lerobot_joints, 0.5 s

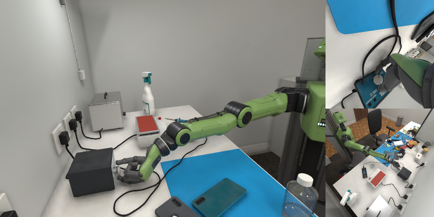R joints 85 28 10 -30 -111, 779 -591 38, 46 -88 -11, 72 44 -54, 12, tips 0 27 125, 30 65 126, 7 45 68, -10 41 59. Torso joints 346. Camera 1092 -201 411, -78 -53 -33, -55 84 -6
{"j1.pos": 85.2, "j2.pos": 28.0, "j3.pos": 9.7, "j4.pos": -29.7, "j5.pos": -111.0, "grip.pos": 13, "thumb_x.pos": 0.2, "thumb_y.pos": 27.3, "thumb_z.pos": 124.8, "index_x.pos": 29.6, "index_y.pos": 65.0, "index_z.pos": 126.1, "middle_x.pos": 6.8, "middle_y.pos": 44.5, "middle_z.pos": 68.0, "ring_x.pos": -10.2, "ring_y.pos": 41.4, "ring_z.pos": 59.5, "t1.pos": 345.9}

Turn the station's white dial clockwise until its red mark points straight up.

{"j1.pos": 85.1, "j2.pos": 28.0, "j3.pos": 10.0, "j4.pos": -29.9, "j5.pos": -111.0, "grip.pos": 0, "thumb_x.pos": 8.0, "thumb_y.pos": 39.9, "thumb_z.pos": 124.6, "index_x.pos": 25.1, "index_y.pos": 51.3, "index_z.pos": 123.2, "middle_x.pos": 6.8, "middle_y.pos": 44.6, "middle_z.pos": 69.7, "ring_x.pos": -10.2, "ring_y.pos": 41.4, "ring_z.pos": 61.3, "t1.pos": 345.9}
